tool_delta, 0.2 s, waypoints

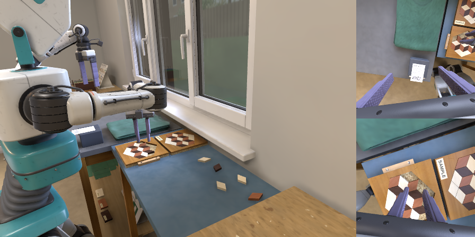R -200 455 1033, 0 100 0, 100 0 2, 40. L -473 189 1204, 0 100 0, 69 0 -72, 128. Base. Camera 505, -2 33 94, 100 6 0

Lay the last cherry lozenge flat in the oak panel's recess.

R471530497500500487500 L500500500 B500500500
